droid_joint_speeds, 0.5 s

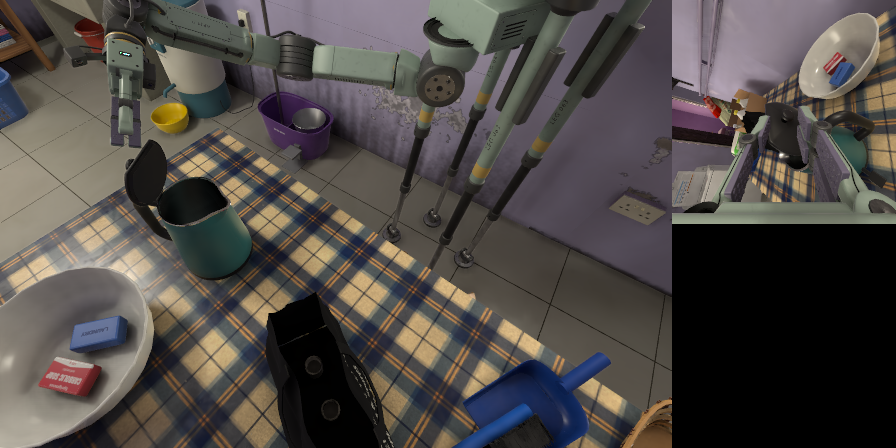R joints 40 87 -49 52 -60 84 6, 910 -4 308, 27 88 -38, 36 -46 -81, 35. Torso joints 596. Camera 777 558 675, -24 -51 -82, -90 43 0

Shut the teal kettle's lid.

[-0.08, -0.11, -0.03, 0.07, -0.01, -0.17, 0.05, 0.71, 0.000]
